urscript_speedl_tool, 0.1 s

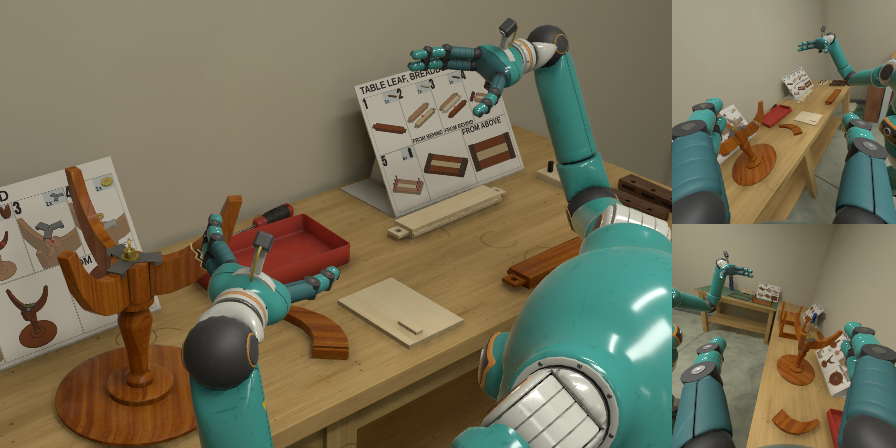R 188 619 1681, -77 7 -64, -63 -29 72, 126, tips 0 -75 146, 12 74 147, -12 74 147. L -67 634 1145, 16 7 98, 94 29 -17, 126, tips 0 75 145, 12 -74 147, -12 -74 147. Base. Camera 1122, 1 46 89, 100 -1 0

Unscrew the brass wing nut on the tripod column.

speedl(in_tool([0.000, 0.000, 0.000, 0.00, 0.00, 0.00]), a=5) # right
rq_move(0) # right
set_thumb([0.000, 0.000, 0.000]) # right
set_index([0.000, 0.000, 0.000]) # right
set_middle([0.000, 0.000, 0.000]) # right
speedl(in_tool([0.000, 0.000, 0.000, 0.00, 0.00, 0.00]), a=5) # left
rq_move(0) # left
set_thumb([0.000, 0.000, 0.000]) # left
set_index([0.000, 0.000, 0.000]) # left
set_middle([0.000, 0.000, 0.000]) # left
set_base([0.282, -0.064, 0.05])
